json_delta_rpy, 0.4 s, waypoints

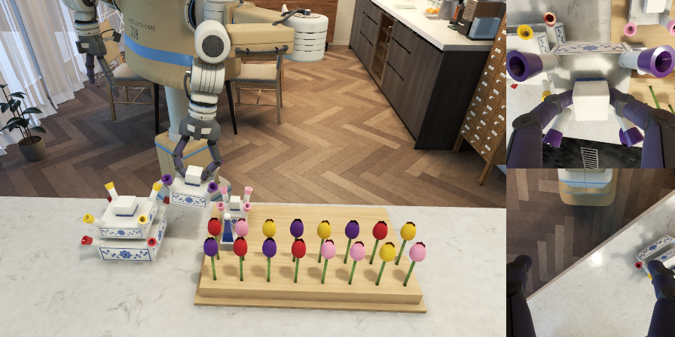R 283 37 340, 0 0 -100, 0 100 0, 126, tips 0 -74 146, 0 74 147. L 293 457 235, 23 -5 -97, -63 75 -19, 29, tips 0 24 145, 0 -22 146. Base. Camera 678 1019 714, -59 -57 -57, -69 73 0

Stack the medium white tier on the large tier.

{"right": {"position": {"x": 0.2, "y": -0.7, "z": 0.1}, "rotation": {"roll": 0.0, "pitch": -0.1, "yaw": 0.0}}, "left": {"position": {"x": 115.1, "y": -125.5, "z": 6.6}, "rotation": {"roll": 7.9, "pitch": 5.2, "yaw": 1.6}, "grip": 0.11, "thumb": {"thumb_x": 0.0, "thumb_y": -27.2, "thumb_z": -11.6}, "index": {"index_x": 0.0, "index_y": 38.0, "index_z": -20.0}}, "base": {"forward": -0.1, "left": 0.0, "turn_left": 0.0}}
